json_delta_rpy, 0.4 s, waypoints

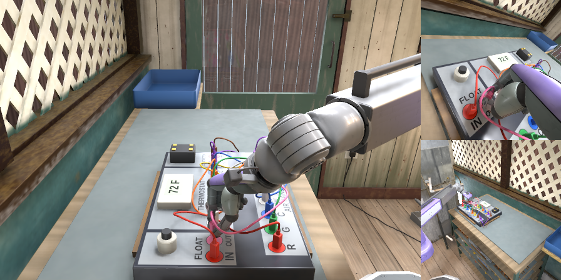R 770 339 84, 19 11 -98, 49 -87 0, 0, tips 19 41 121, 16 63 122, 7 32 70, -8 29 64, -17 31 57. Base. Camera 790 828 467, -2 -92 -40, -100 2 0

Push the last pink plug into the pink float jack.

{"arm": {"position": {"x": -2.6, "y": -1.3, "z": -11.9}, "rotation": {"roll": -2.1, "pitch": -0.9, "yaw": 10.2}, "thumb": {"thumb_x": 0.7, "thumb_y": 30.0, "thumb_z": -18.0}, "index": {"index_x": 5.5, "index_y": -34.2, "index_z": -14.1}, "middle": {"middle_x": -0.1, "middle_y": -0.2, "middle_z": 0.3}, "ring": {"ring_x": -0.2, "ring_y": 0.3, "ring_z": -1.1}, "little": {"little_x": 0.7, "little_y": 0.0, "little_z": 1.0}}}
